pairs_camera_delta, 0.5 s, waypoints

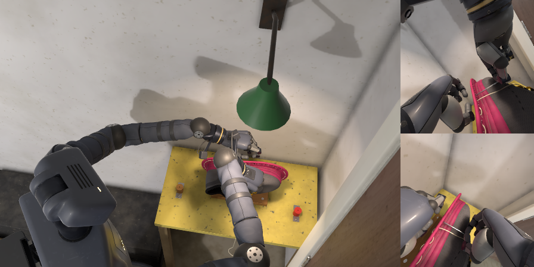R 164 165 1417, -8 40 91, 98 21 0, 0, tips 18 39 107, 19 51 109, 7 45 63, -10 43 56, -22 42 51. L 184 88 1469, 52 59 62, -83 19 52, 5, tips 18 -32 106, 18 -62 108, 6 -44 74, -10 -40 66, -21 -39 60. Base. Camera 1487, 1 -55 -83

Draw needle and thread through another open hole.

R: position x=+5 y=-28 z=+19 thumb thumb_x=+1 thumb_y=+12 thumb_z=-7 index index_x=+2 index_y=-11 index_z=-8 middle middle_x=+0 middle_y=+0 middle_z=+1 ring ring_x=+0 ring_y=+0 ring_z=+0 little little_x=+1 little_y=-1 little_z=+1 | L: position x=+0 y=+0 z=+1 rotation rx=-0.2 ry=-0.3 rz=+0.2 grip=-1 thumb thumb_x=+0 thumb_y=+0 thumb_z=+0 index index_x=+0 index_y=-1 index_z=+0 middle middle_x=+0 middle_y=+0 middle_z=+0 ring ring_x=+0 ring_y=+0 ring_z=+0 little little_x=+1 little_y=+0 little_z=-1 | base forward=+0 left=+0 turn_left=-0.1
